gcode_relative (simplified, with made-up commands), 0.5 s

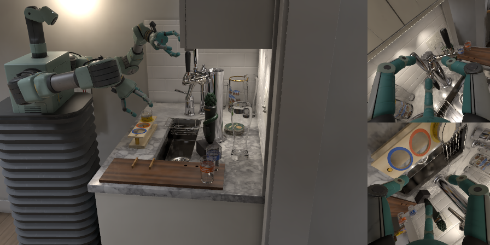R 453 -9 180, 58 22 -78, 73 30 62, 91, tips 0 -54 147, 46 26 147, -46 27 147. L 597 136 411, 73 -65 -21, -66 -75 0, 61, tips 0 38 147, 33 -19 147, -33 -19 146. Base. Camera 681 -1472 678, -3 93 -37, 100 3 -2

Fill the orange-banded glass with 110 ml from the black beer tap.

T1 G91 G1 X43.5 Y-105.6 Z-3.5 A0.1 B0.1 C-3.7 S89.9
T2 G91 G1 X-8.8 Y-17.8 Z0.8 A0.0 B0.1 C-1.7 S60.2
